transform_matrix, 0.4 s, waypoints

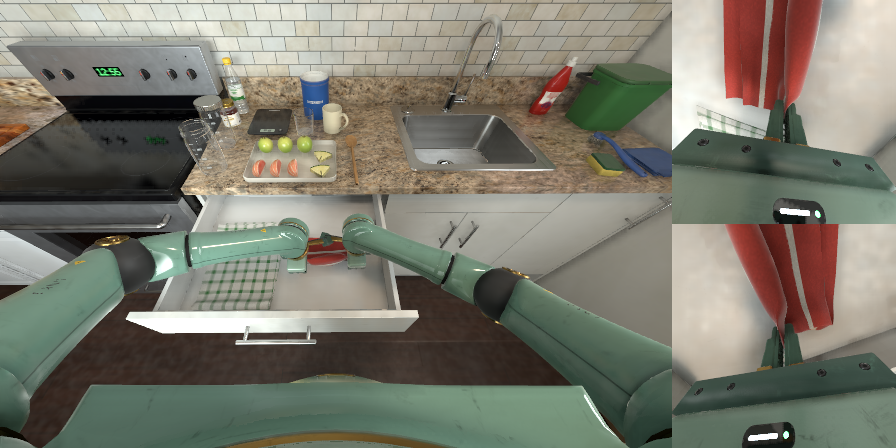R 474 -55 57, 25 -1 -97, 97 3 25, 4. L 461 106 57, 25 1 -97, -97 -2 -25, 4. Base. Head 0 52. Camera 119 0 681, 62 0 -79, 0 -100 0
right matrix: -0.023 0.967 0.253 0.474 1.000 0.026 -0.010 -0.055 -0.016 0.252 -0.968 0.057; gripper: 0.004
left matrix: 0.020 -0.967 0.252 0.461 -1.000 -0.018 0.010 0.106 -0.005 -0.252 -0.968 0.057; gripper: 0.004
base: 0.000 0.000 0.000
head: 0.001 0.908

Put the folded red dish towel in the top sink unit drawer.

right matrix: -0.024 0.967 0.252 0.462 1.000 0.027 -0.010 -0.056 -0.017 0.252 -0.968 0.045; gripper: 0.000
left matrix: 0.021 -0.967 0.253 0.448 -1.000 -0.019 0.010 0.106 -0.005 -0.253 -0.967 0.045; gripper: 0.000
